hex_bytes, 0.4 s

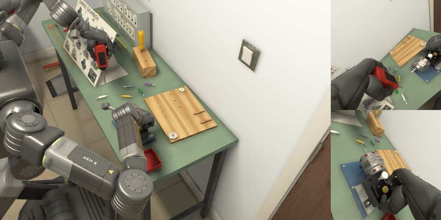R -80 926 772, 0 100 0, 49 0 87, 18, tips 17 24 106, 17 70 107, 6 43 74, -10 40 66, -22 39 60. L -237 708 968, 0 100 0, -94 0 -35, 36, tips 15 -20 124, 22 -70 125, 4 -71 125, -12 -68 121, -27 -67 109. Base. Camera 992, 2 72 69, 100 -3 0

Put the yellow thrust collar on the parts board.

7FC7FE808800800800E338048458098047D4802800800800800800800800800800800800800800800800C90800800800800800800800800800800800800800800800800800800
